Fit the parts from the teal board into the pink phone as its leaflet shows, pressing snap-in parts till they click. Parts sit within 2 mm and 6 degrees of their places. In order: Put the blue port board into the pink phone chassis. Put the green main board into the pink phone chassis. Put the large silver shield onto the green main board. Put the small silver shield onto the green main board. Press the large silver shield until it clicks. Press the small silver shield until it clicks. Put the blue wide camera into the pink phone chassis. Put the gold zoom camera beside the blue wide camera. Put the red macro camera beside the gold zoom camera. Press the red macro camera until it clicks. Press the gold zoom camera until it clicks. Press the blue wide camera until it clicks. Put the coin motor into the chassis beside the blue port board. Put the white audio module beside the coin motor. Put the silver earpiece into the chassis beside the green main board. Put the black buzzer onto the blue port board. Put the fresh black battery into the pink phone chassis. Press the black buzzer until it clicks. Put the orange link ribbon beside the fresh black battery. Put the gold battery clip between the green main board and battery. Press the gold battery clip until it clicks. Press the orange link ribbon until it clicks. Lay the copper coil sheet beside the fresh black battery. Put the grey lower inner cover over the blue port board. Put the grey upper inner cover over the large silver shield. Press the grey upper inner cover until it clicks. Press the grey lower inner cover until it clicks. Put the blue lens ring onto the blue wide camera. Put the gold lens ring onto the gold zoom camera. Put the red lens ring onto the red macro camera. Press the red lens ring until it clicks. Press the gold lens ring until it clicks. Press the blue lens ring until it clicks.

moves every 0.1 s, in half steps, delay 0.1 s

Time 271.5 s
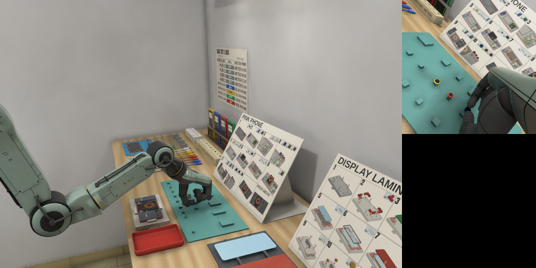C517 R489642512502600502584497554001t522541629i524569631m509552583r487550574e393609450

R460478491
R442484488501500502500
R424490482502498503500
R413496480502498503500
R414502481502500503500
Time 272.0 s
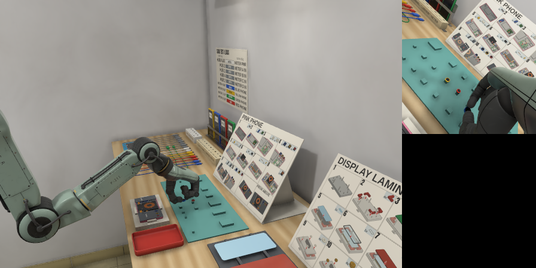C517 R477637509502600503584497554001t522541629i524569631m509552583r487550574e384611445

R424506482502500503500
R438512486
R452518489
R471520494501498502500
R486520497
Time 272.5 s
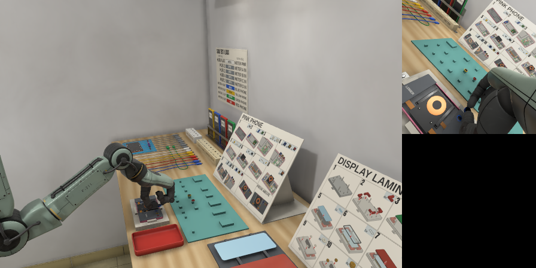C517 R457639505500600504584498554001t522541629i524569631m509552583r487550574e368613436

R497514499499500503500
hold
R500500500
hold
hold
R500502500499500498500
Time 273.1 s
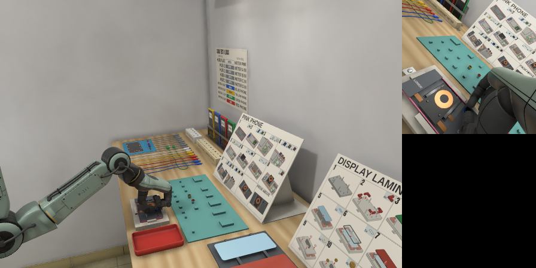C517 R455642505499600504584499554001t522541629i524569631m509552583r487550574e367613434

hold
R500504500499502498500
R500504500t500502499i500498499m500500499
Rt500501500i500499500m500500499
Rt500499500i500501500m500500501
